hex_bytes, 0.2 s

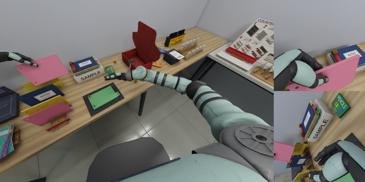R -158 396 360, -87 -22 -44, -45 71 54, 23, tips 12 22 105, 18 57 106, 3 58 105. L -483 312 358, 64 75 17, 58 -32 -75, 2, tips 13 -32 104, 18 -46 105, 4 -46 105. Base. Camera 544, 3 82 56, 100 -4 0

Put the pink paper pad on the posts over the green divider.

800800800800800800B5380080080080080080080080080088098298370F808713FFF800800800800800800800800800800800800
